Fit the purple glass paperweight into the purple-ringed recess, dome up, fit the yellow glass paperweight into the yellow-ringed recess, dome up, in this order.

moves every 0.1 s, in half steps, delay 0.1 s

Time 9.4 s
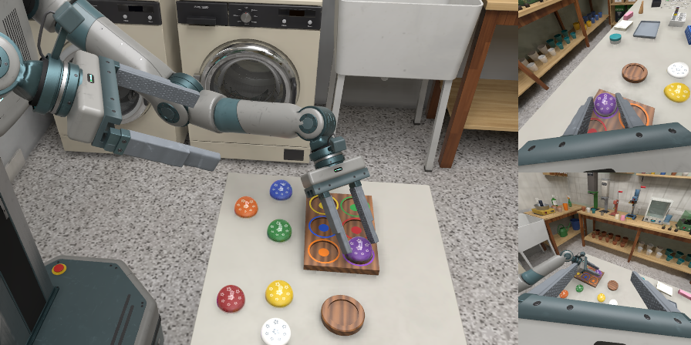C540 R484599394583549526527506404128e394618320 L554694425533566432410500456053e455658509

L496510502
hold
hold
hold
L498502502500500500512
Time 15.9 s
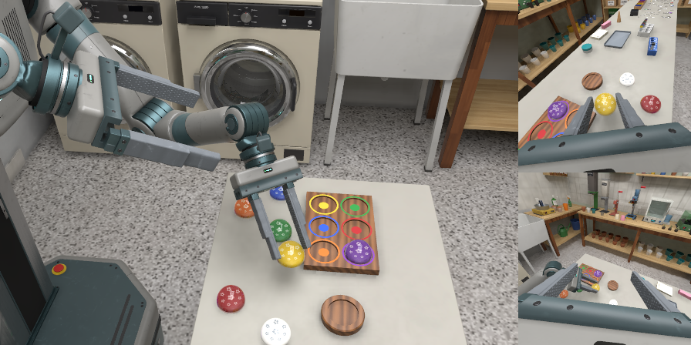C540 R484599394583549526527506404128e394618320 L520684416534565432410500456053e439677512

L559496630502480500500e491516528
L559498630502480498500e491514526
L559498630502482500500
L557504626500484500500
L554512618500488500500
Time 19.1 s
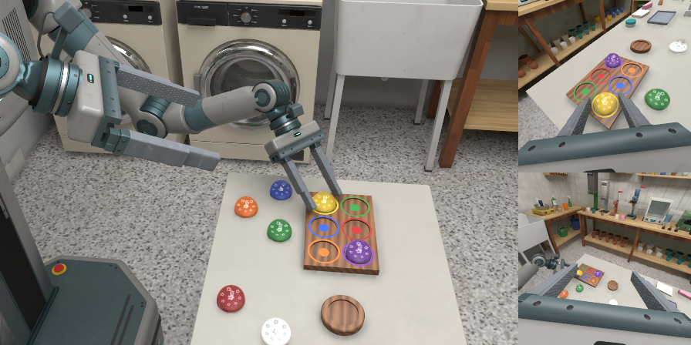C540 R484599394583549526527506404128e394618320 L540696462546565440420500440065e435684530

L498494504
L496480506
L494462512500500500530
L487434518498500498500
L481412525496500498500
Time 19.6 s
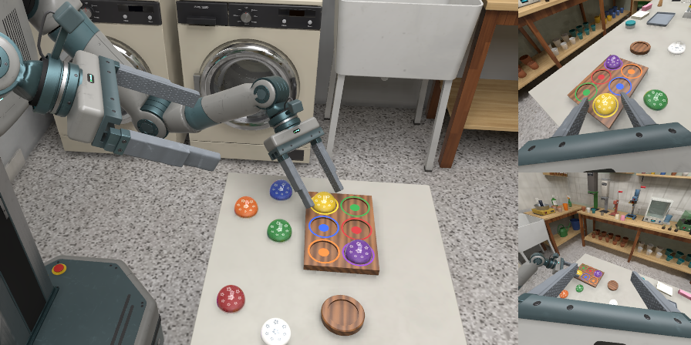C540 R484599394583549526527506404128e394618320 L539693462546565440420500440091e435684530

L473394535492500496500
L466386543488500494500e507496526
L462390549488500492500e505498532
L462400551488500492500
L466420543
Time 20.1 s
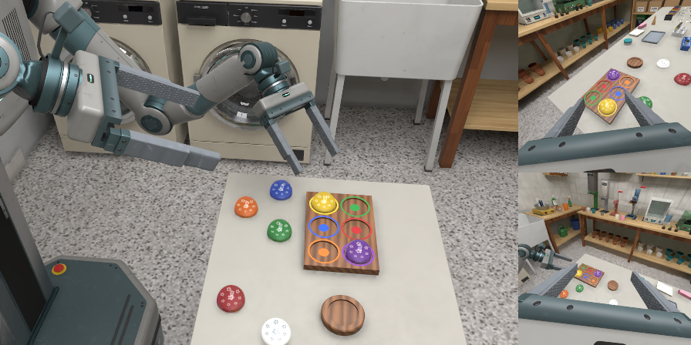C540 R484599394583549526527506404128e394618320 L534672470549560437421500439095e436683534

L475442533494500496500
L483464519
hold
L496492506
hold
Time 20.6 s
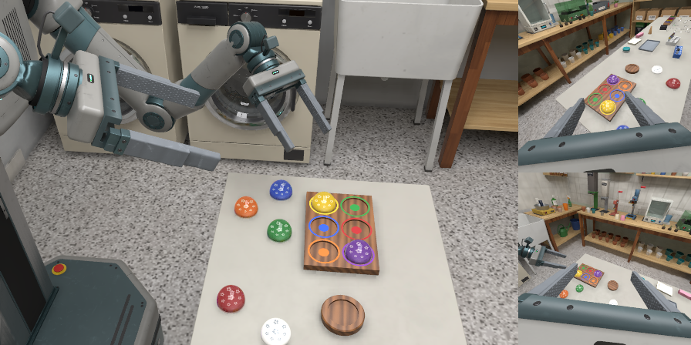C540 R484599394583549526527506404128e393618320 L530663475551556435421500439095e437683537

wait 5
L500500502
hold
hold
L498498502
hold
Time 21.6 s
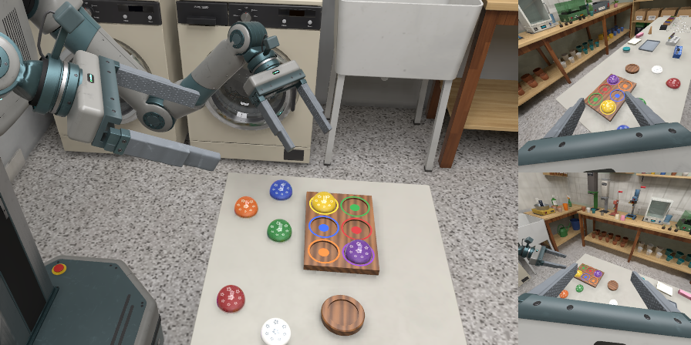C540 R484599394583549526527506404128e394618320 L530663475551556435421500439095e437683538

hold
hold
hold
hold
hold
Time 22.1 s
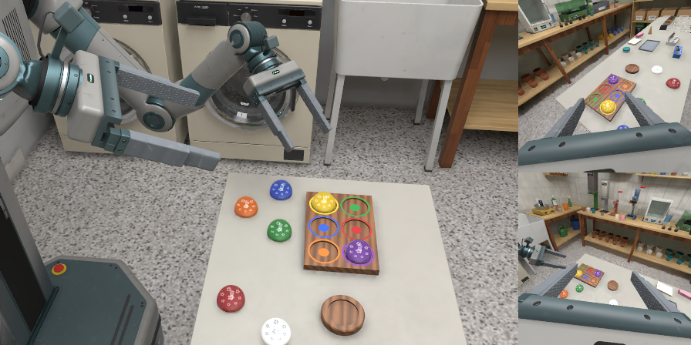C540 R484599394583549526527506404128e394618320 L530663475551556435421500439095e437683538

done
